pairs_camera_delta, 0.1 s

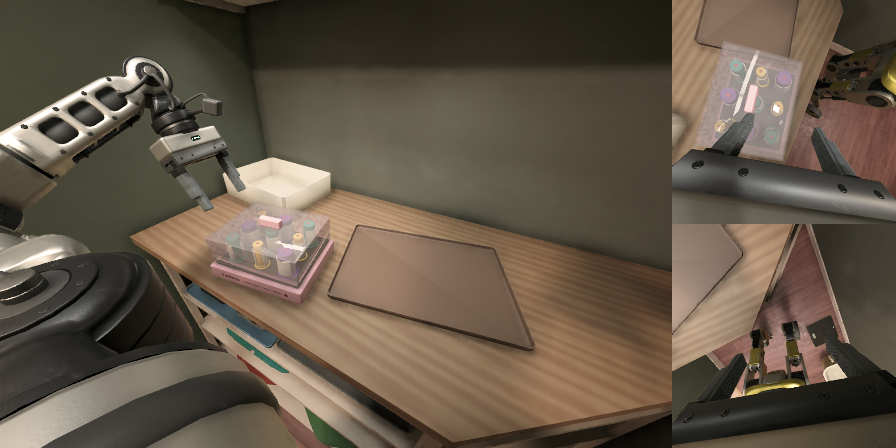R 283 124 110, 0 83 56, 72 39 -58, 110. L -225 -60 449, 42 83 37, -34 52 -78, 80. Base. Head 44 34. Camera 434, 0 -83 -56

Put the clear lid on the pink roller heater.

done
